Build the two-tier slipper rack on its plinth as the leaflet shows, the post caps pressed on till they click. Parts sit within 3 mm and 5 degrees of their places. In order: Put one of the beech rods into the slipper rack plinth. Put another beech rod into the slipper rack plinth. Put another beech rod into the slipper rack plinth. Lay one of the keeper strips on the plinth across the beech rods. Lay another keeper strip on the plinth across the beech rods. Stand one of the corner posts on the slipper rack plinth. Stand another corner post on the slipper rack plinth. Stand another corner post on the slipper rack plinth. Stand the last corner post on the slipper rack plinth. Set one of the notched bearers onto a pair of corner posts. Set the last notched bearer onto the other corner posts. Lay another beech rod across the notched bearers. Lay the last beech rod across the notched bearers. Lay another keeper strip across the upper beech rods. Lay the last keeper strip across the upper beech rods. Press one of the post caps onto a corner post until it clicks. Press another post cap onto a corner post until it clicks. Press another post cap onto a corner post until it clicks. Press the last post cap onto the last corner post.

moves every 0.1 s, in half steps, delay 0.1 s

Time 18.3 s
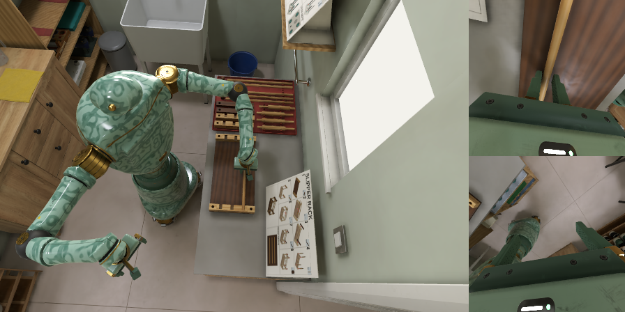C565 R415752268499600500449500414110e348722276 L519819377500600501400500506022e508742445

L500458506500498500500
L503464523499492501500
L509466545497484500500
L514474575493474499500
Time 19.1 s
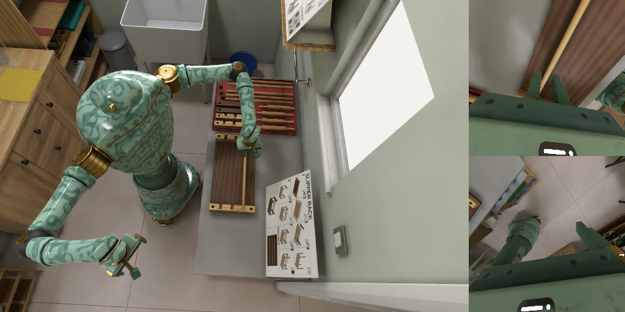C565 R414752268500600500449500414110e348722276 L523805398502600495402501481022e507734469

L520488609493464499500
L522490607494464497500
L522492607493462496500
L522494610493462496500
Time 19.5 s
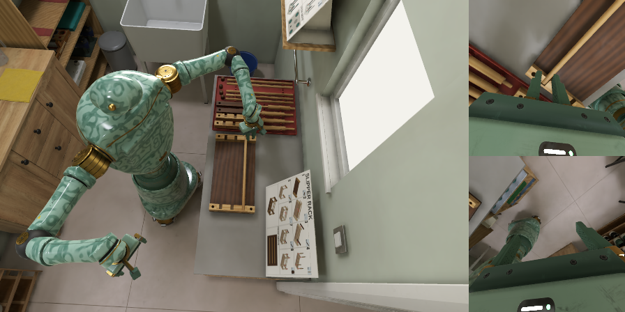C565 R414752268500600500449500414110e348722276 L526803418505599490409500459022e498735493

L520494609493464496497
L520496606494466494500
L520498597496468496500
L516500576497474497500
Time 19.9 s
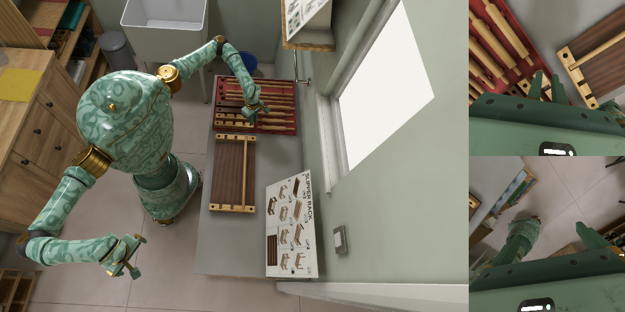C565 R414752268500600500449500414110e348722276 L530802441512598486424500435019e484736510

L511500555497480497500
L512502562497480494500
L516504582497474494500
L519506599497470494500e445508534
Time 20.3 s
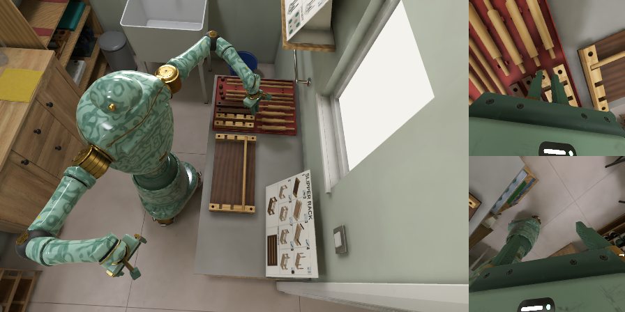C565 R414752268500600500449500414110e348722276 L533802456517597486437499423019e475737518

Re499494501 L520506609497468494500e445510531
L520508609497468492500e448510528
L522508610497468492500e454506525
L519510610498468493500e462508519
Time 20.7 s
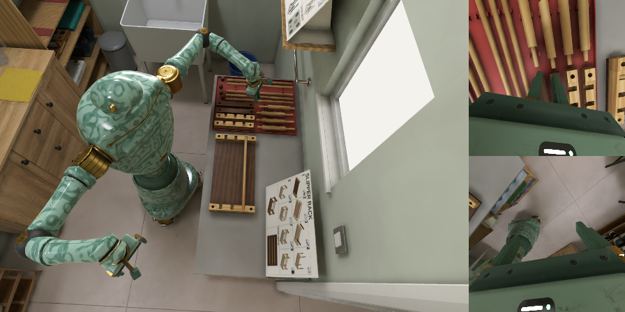C565 R415752268500600500449500414110e348721276 L538803477524596488456500410019e464738525

L520508611498466493500e466508515
L520510609500468492500e472506512
L519508601500470492500e479506507
L514512580498476493500
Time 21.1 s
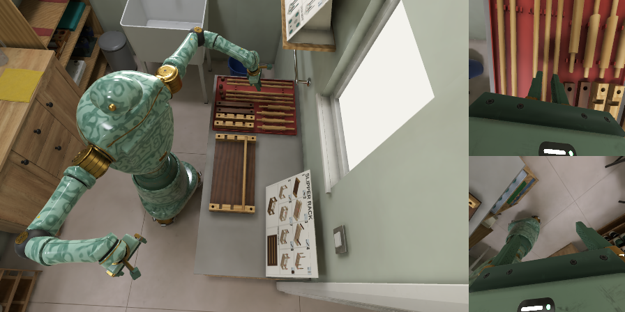C565 R414752268500600500449500414110e348721276 L542806503533594494481500402019e457740527

L509518554499484496500
L505520527500492497500
L502518510
hold
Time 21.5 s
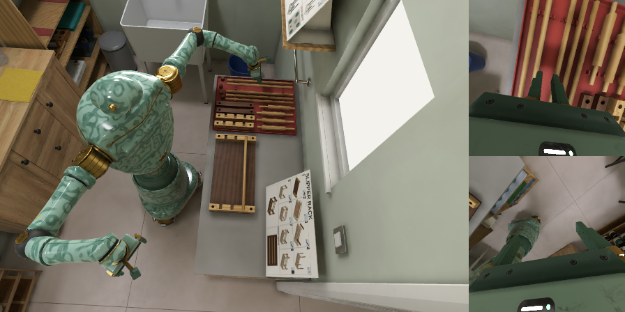C565 R414752269500600500449500414110e348721276 L545809516537593497494499400019e455740528

L500502500
hold
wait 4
L500498497
hold
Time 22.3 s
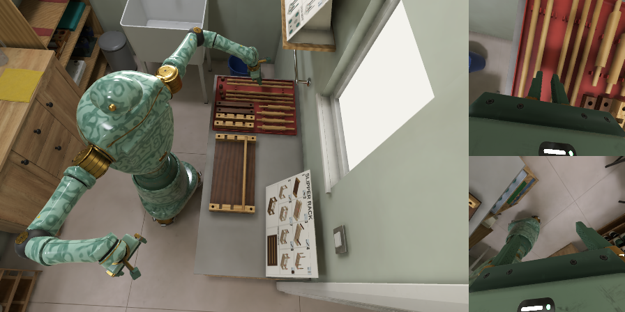C565 R414752268500600500449500414110e348721276 L545811516537593498494500400019e455740528

hold
hold
L499510516
L502520530
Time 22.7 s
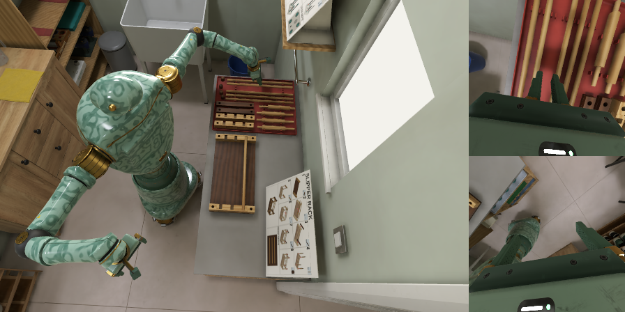C565 R414752268500600500449500414110e348721276 L545811516537593498494500400019e456740528

L502528532
L502530521
L500534511
L500536503
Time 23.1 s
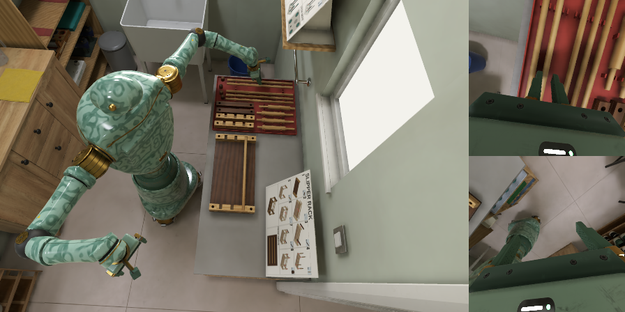C565 R414752269500600500449500414110e348721276 L545817522537593497494500400019e457741527

L499534501
L500528500
L499516501
hold
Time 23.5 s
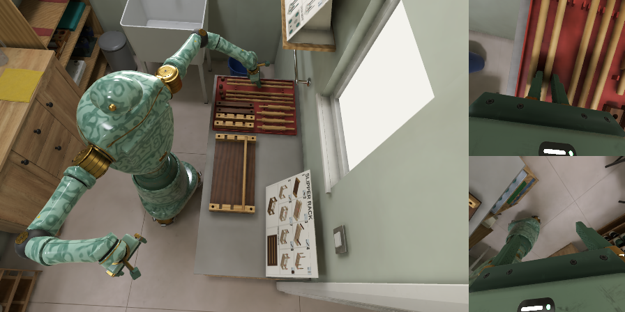C565 R414752268500600500449500414110e348721276 L545824522537593498494500400019e460741526

hold
L500500500500500500482
hold
hold
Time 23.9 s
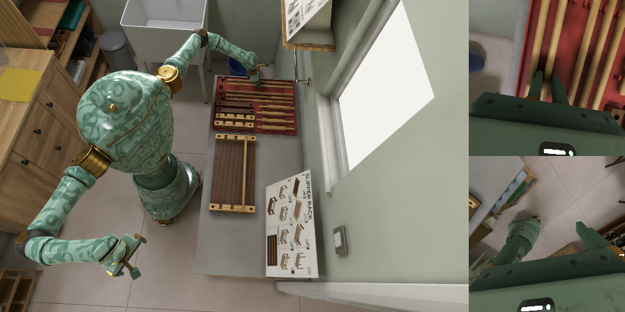C565 R414752268500600500449500414110e348721276 L545824522537593498494500400019e460741526

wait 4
L500498500
hold
hold
L499472499e487508504
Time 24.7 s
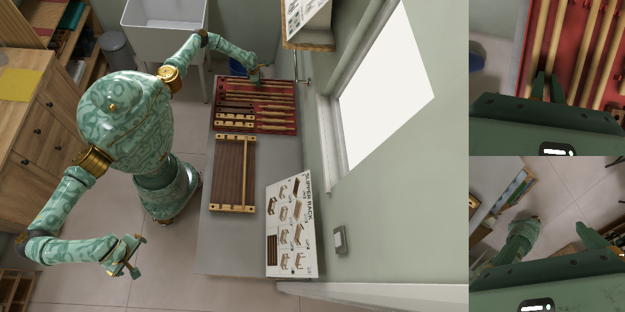C565 R414752268500600500449500414110e348721276 L545824522537593498494500400013e460741526

L499446496
L493436485500506500500
L488442463500514500500
L482458432500524500500
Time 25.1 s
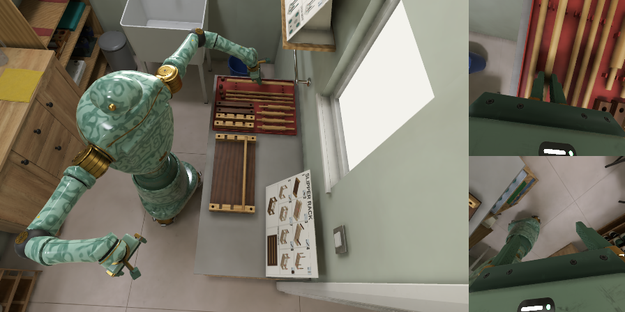C565 R414752269500600500449499414110e348721276 L545817521537593498494500400013e456741527

L476474407499532501500
L470484393499536501500e499502501
L470486387500538500500e501504499
L468486386500540500500e510500496
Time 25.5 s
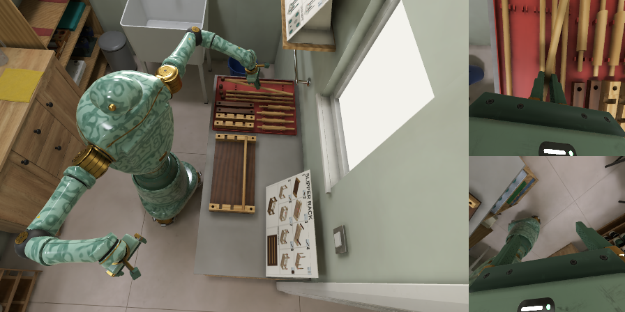C565 R414752268499600500449499414110e348721276 L540809503535593489472500404013e453740528

L467486385499540501500e520496494
L468488386499540501500e528496491
L467490387499540501500e535496487
L465492386499540501500e542494482
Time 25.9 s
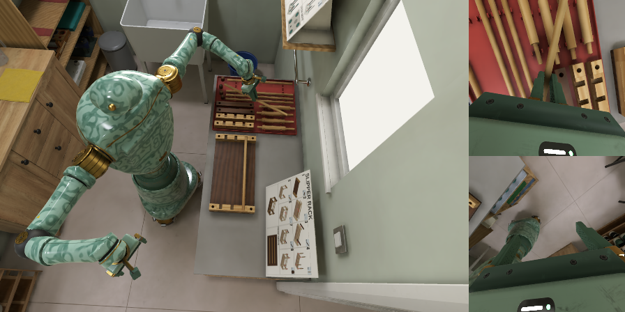C565 R414752268500600500449499414110e348721276 L534805478531593480445500416013e457740527

L467492385499540501500e549494478
L467492387500540500500
L470494396500536500500
L476496418499528501500
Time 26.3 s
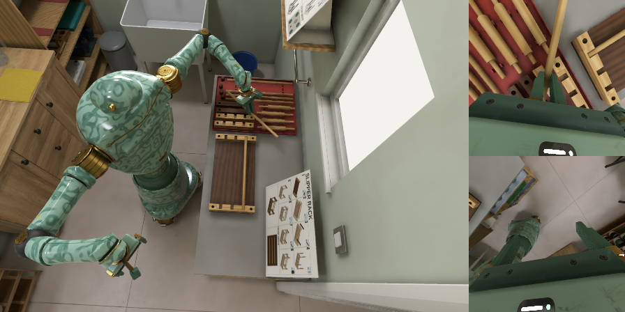C565 R414752268499600500449499414110e348721276 L527804454523593472423500436013e467739523

L480498440499522501500
L480498437499522499500
L476498418500528500500
L470502402500534500500
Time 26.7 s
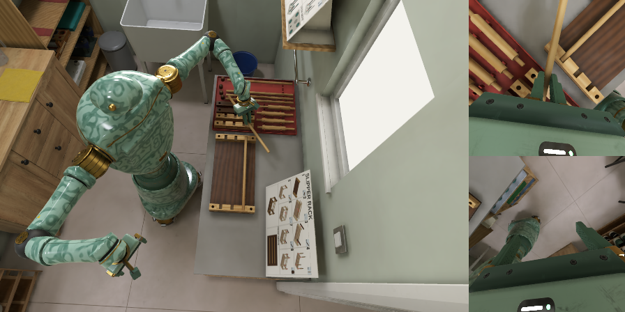C565 R415752268499600500449499414110e348721276 L523803441518593468414499449013e476737517

L467504393500538500500
L465504389499538501500e571486421
L465502389499538501500
L465502389499538499500
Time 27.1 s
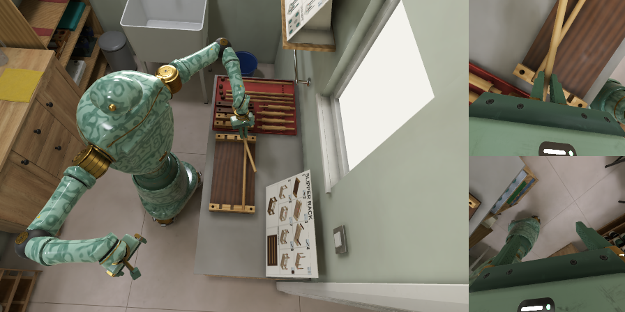C565 R415752268499600500449499414110e348721276 L516804417508593465403499476013e491735503

L465504392499534499500
L468504395497528500500
L470504402499520501500
L477504425
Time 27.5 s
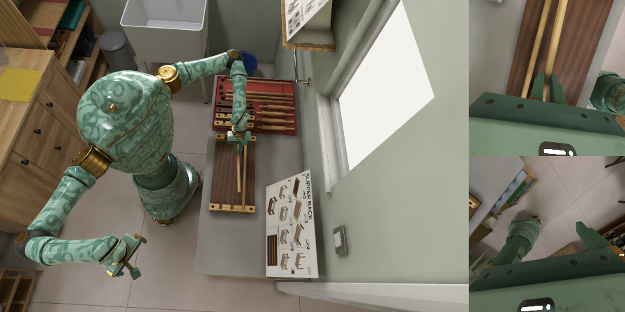C565 R415752268499600500449499414110e348721276 L509806393499593464400499501013e503735483

L485504449499502499500
L489518465
L492534470
L495534482
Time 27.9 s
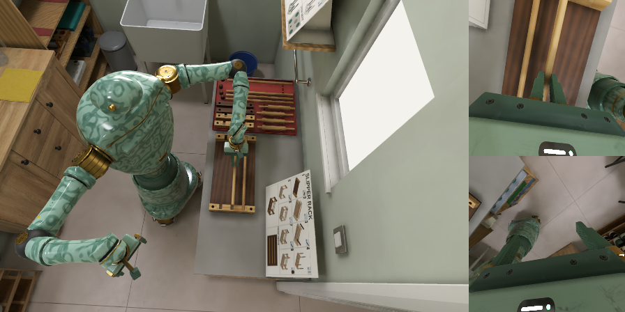C565 R414752268500600500449499414110e348721276 L506808381497593464400499506013e507736470

L498524493
L499512501
hold
hold
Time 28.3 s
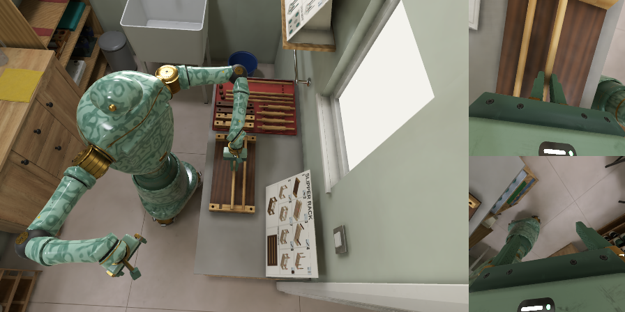C565 R415752268500600500449500414110e348721276 L505814378498593463400500506013e507739467

hold
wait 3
L500500503501502501500
L501504504
L500508503503500500500e501494493
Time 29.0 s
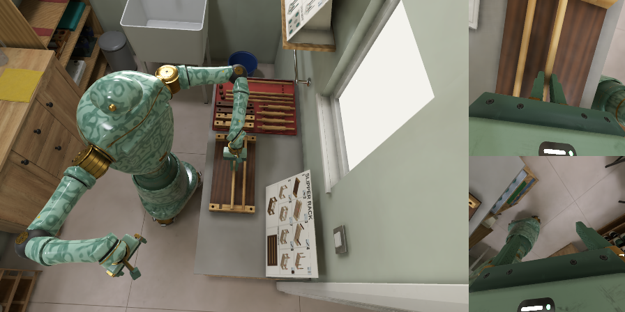C565 R414752268500600500449500414110e348721276 L505814378497593464400499506013e507739467

L499510501504500499500
L499506496
L500504494
L499502496
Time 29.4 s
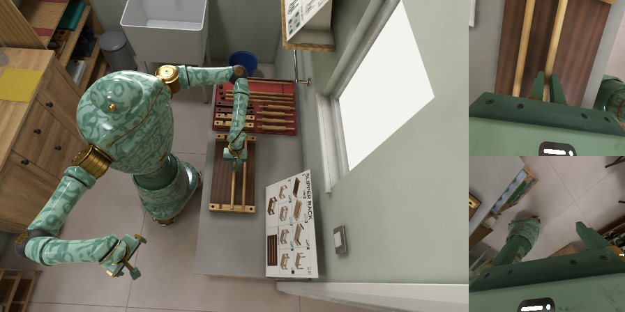C565 R414752268500600500449500414110e348721276 L505816378497594466400499506013e508739465

L500502497
L499506499
L499510499499500501500
L499512499
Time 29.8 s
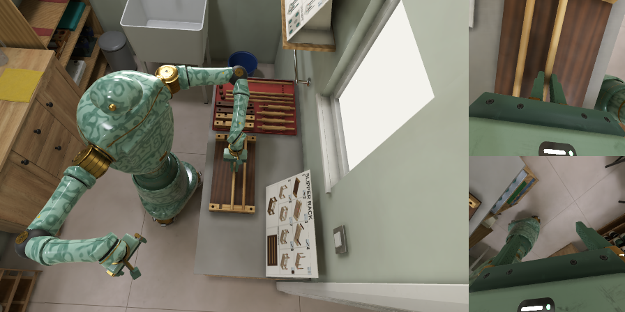C565 R415752269500600500449500414110e348721276 L505816378497594465400499506013e508739465

L500510500497500500500
L500508500
L500508500
hold
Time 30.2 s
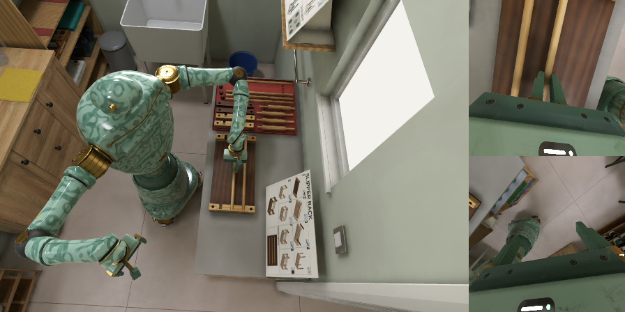C565 R414752268500600500449500414110e348721276 L505819378497593464400499506013e508741465

hold
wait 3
L499504499497500500510
L499504499497500500509
L500502500
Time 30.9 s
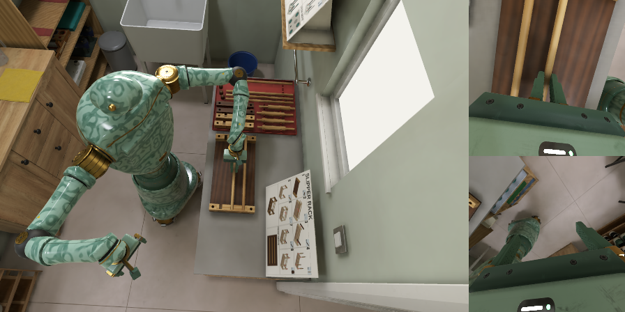C565 R414752268500600500449500414110e348721276 L505819378497593464400499506021e507741465

hold
L499498501
hold
hold
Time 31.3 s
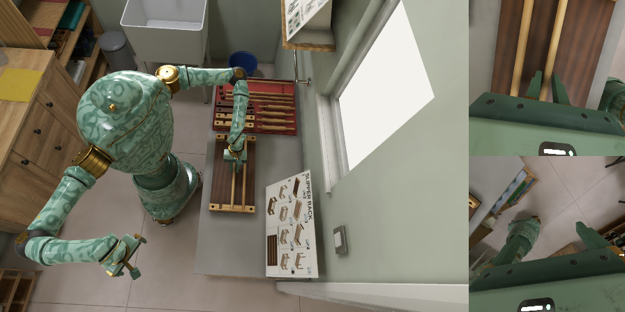C565 R414752268500600500449500414110e348721276 L505819378497593463400499506022e507741465

L500478500
L499456501
L500450503
L500456506500498500500
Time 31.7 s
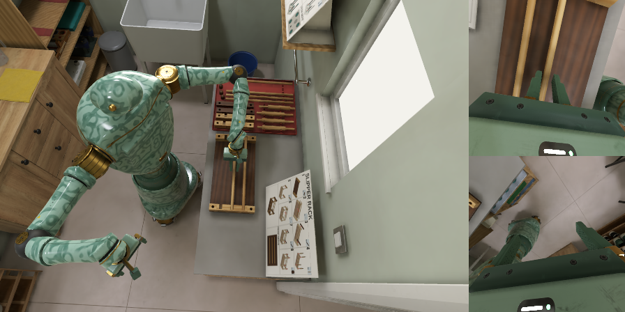C565 R415752268500600500449500414110e348721276 L505814378497593463400499506022e507739466

L506462525500492500500
L515466551500482500500
L526474580500472500500
L530484601500464500500
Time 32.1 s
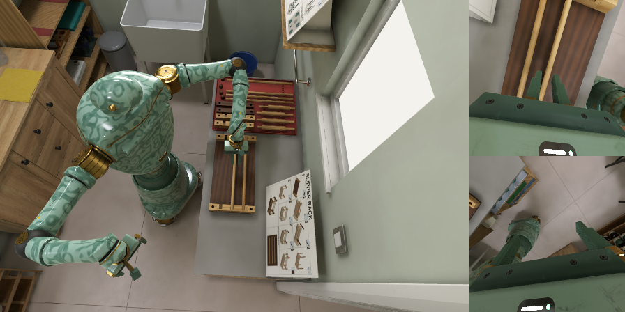C565 R415752268500600500449500414110e348721276 L507806386501593463400499497022e506735473

L533488610501462501500
L535490611501462501497
L533490613500462500500
L533492613500460500500
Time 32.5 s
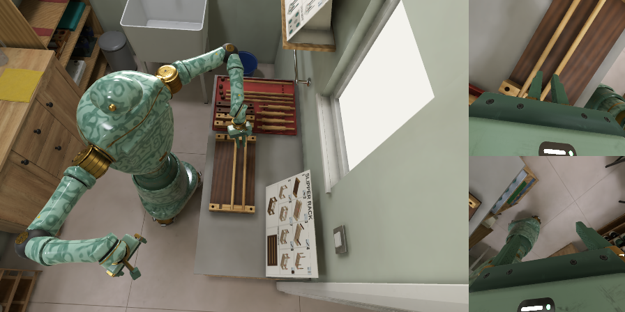C565 R414752268500600500449500414110e348721276 L514803408511593464405499469019e497734494

L533492615503460500500
L533494613503460500500
L533496613501460499500
L535496614500462500500
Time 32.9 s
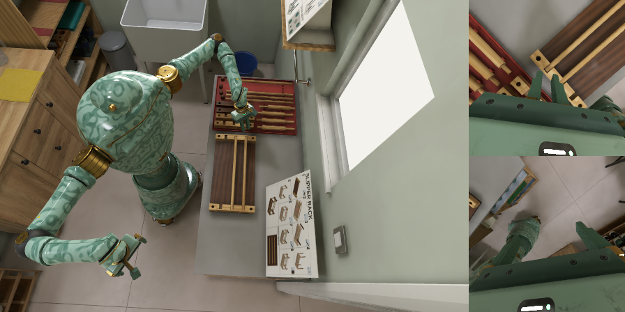C565 R414752268500600500449500414110e348721276 L521801432521593469418499443019e482736512

L532498611501464501500
L527500598501466501500e443510534
L520500575501472499500e457510522
L515500556501480499500e469508515
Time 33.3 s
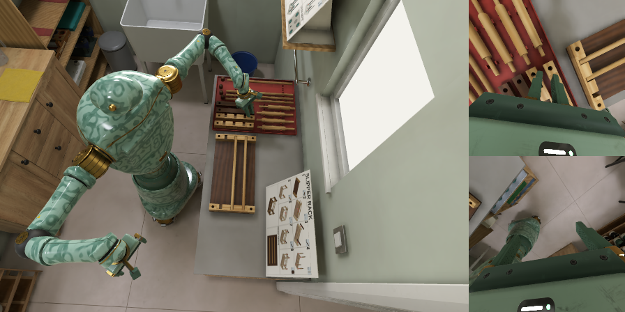C565 R414752269500600500449500414110e348721276 L526801452527593475434499425019e468738522

L520502569501476499500e469506515
L526504591500470500500e459510516
L527506607500464500500e458510518
L529508611500462500500e465510511
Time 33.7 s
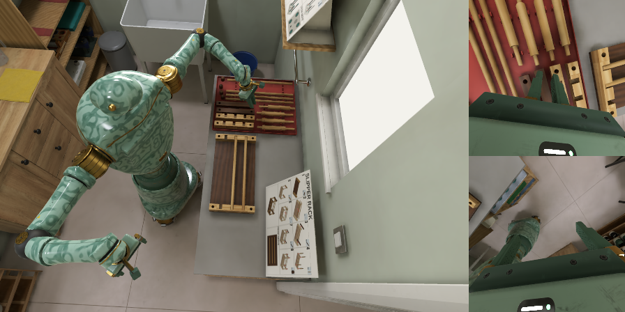C565 R414752268500600500449500414110e348721276 L532802471532593481451499413019e460740526

L529508614501462501500e470508510
L530508615500462500500e479504507
L529508614501464499500e485502505
L529508611501468499500e492502503
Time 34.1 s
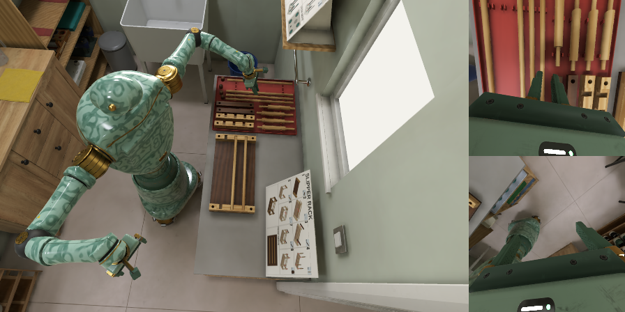C565 R414752268500600500449500414110e348721276 L538804495535593491478499403019e453742528

L530510610501476499500e500502500
L529512606500484500500e507504496
L523514583500492500500e511504494
L515516556501496499500e513504496
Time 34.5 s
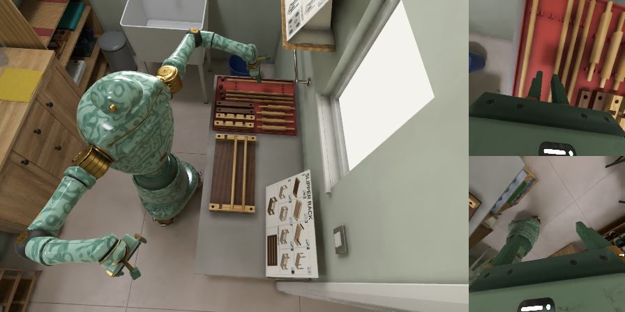C565 R415752269500600500449500414110e348721276 L544807518536593496493499400019e453743528

L509518528
L503520508
hold
L500502500
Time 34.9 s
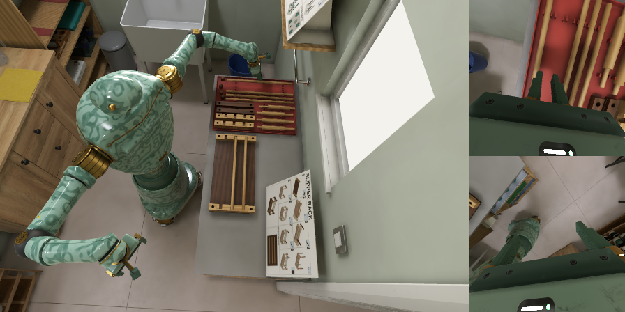C565 R414752268499600500449500414110e348721276 L545811523537593497494499400019e455743528

hold
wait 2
L500510514
L502522530
L503528531501500501500
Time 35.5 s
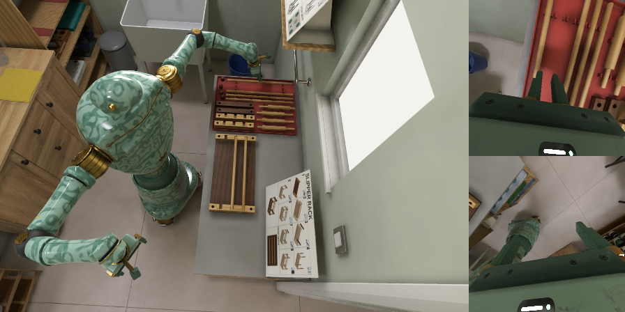C565 R414752268500600500449500414110e348721276 L545811524537593498494500400019e455743528

L503530523
L500532511
L500536503
L499534501
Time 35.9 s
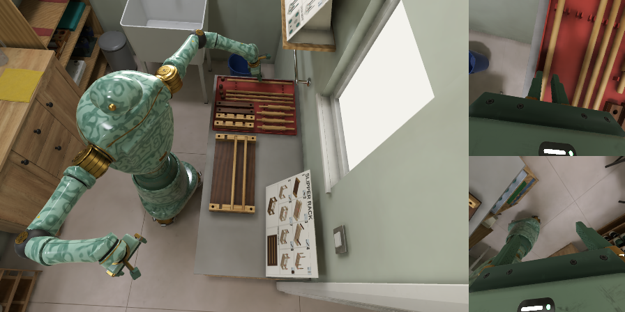C565 R415752268500600500449500414110e348721276 L546818529536593498494500400019e458743527

L500528500
L500516500
hold
L497500500500502500500
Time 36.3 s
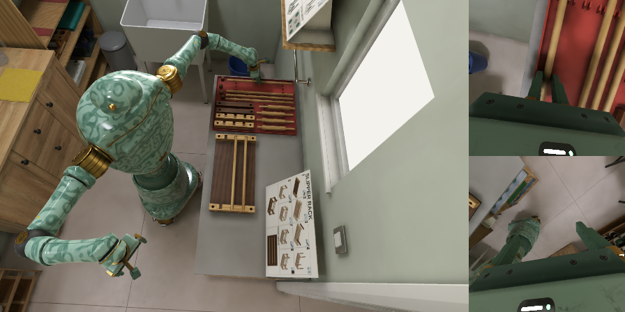C565 R414752269500600500449500414110e348721276 L546824529536593498494500400019e460743526

L499500501500502500482
L500500500
hold
hold
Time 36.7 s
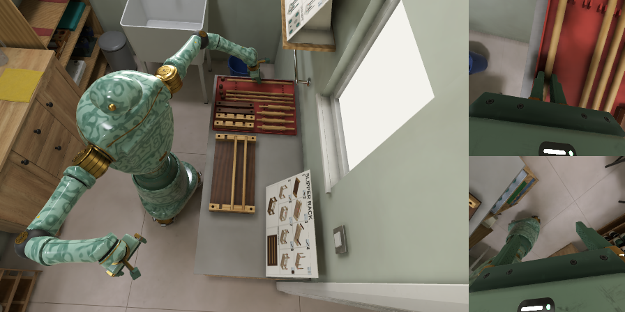C565 R414752268500600500449500414110e348721276 L546824529536593498494500400013e460743526

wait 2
L499474501e486506506
L497450497e478508509
L494440486500504500500
L488440469500510500500
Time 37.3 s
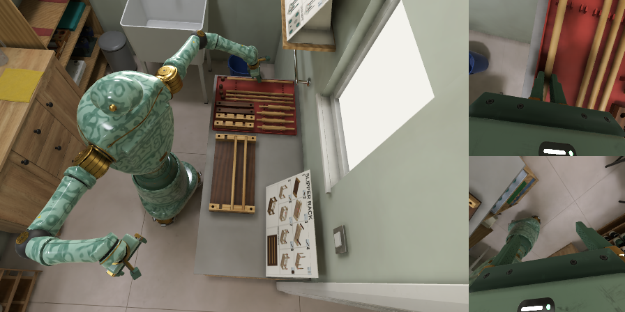C565 R415752269499600500449500414110e348721276 L545819529536593498493500400013e457744527

L478458442500520500500
L472474417500530500500
L467482402499534501500e482506505
L464484396499536501500
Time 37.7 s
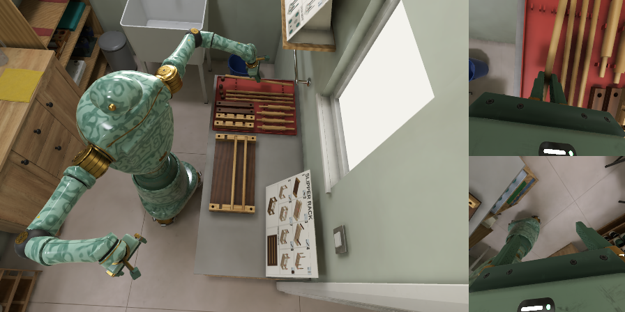C565 R414752268499600500449499414110e348721276 L542810517536593493480501402013e452743529

L461486393499538501500
L461488393499538501500
L463488392499538501500e504500499
L463490392499538501500e515502495
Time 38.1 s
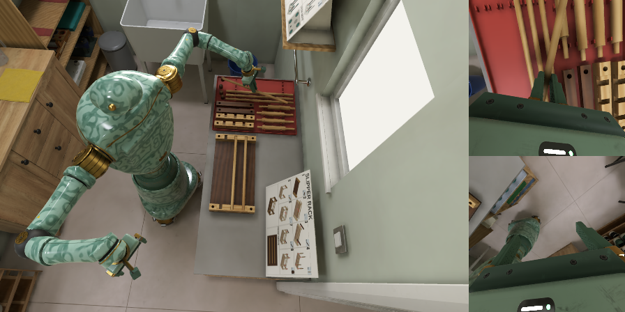C565 R414752268499600500449499414110e348721276 L534807495532593484455500411013e450743529

L461490393499538501500e518498495
L460492392499538501500e527494492
L460492392499538501500e535494489
L461492393500538500500
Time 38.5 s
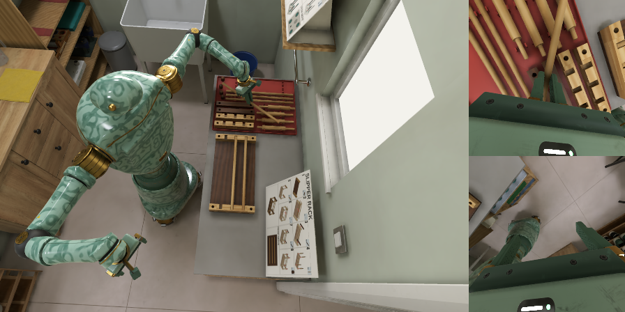C565 R414752268499600500449499414110e348721276 L526805473526593476432500426013e454743528

L461494399500536500500
L466496412499532501500
L473496433499524501500
L481498451499518501500
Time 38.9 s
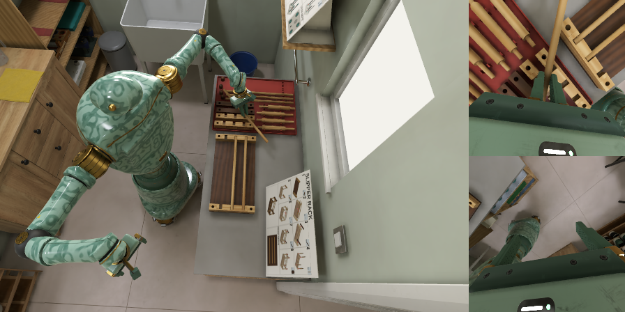C565 R414752268499600500449499414110e348721276 L518804452519593470416500446013e464740524

L476498438497522500500
L469500417499530499500
L463502400500534500500
L460502395500536500500
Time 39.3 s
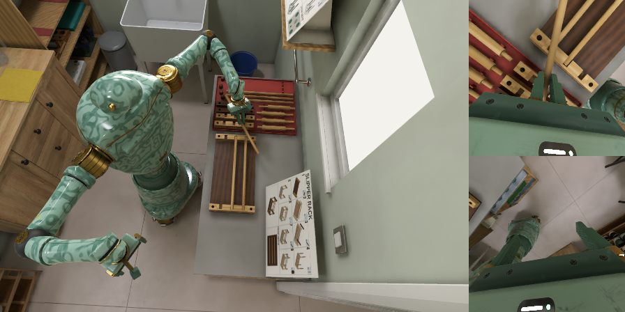C565 R414752269500600500449499414110e348721276 L513804438514593467408500462013e473738519

L458502396499536501500e579478426
L457502398499536501500e575478419
L460500397500534500500
L458504396500532500500
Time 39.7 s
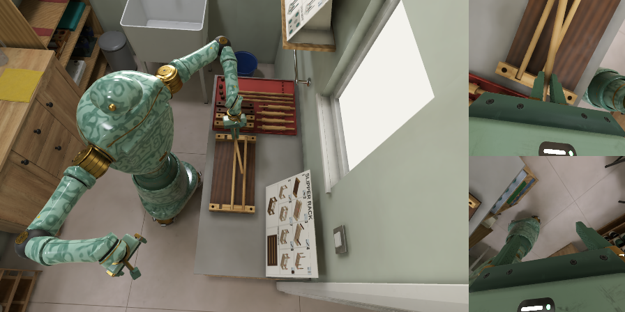C565 R414752269499600500449499414110e348721276 L505804416504593464401499487013e490734504

L461504396497524500500
L461504399497514500500
L463504403497506500500
L467508410
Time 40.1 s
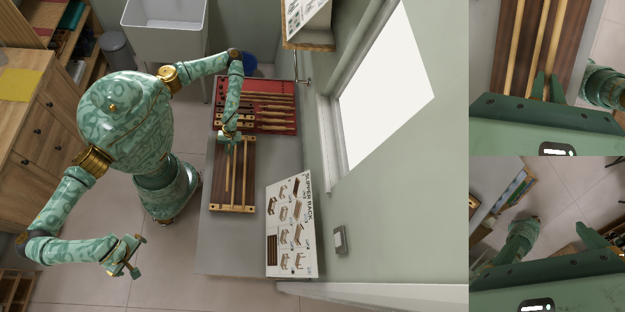C565 R415752268499600500449499414110e348721276 L497806394498593465400499505013e503732482

L476522433499500501500
L487536459
L494534483
L500524497
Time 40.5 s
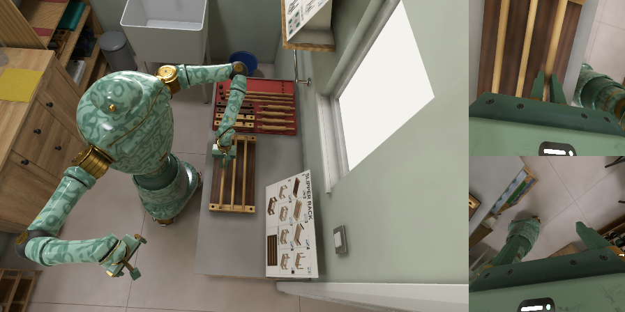C565 R414752268499600500449500414110e348721276 L492811379497593465400499507013e508735465

hold
L501502501
hold
hold
hold
